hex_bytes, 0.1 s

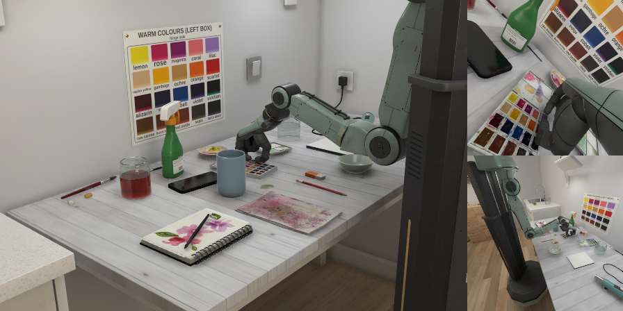R 52 542 1606, 6 99 10, -79 -2 62, 5, tips 22 38 129, 24 71 131, 8 53 80, -14 50 71. Base. Camera 557, -1 31 95, 100 2 0

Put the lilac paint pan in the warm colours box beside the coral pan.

800800800800800800FFF800800800800800800800800800800800800800800800
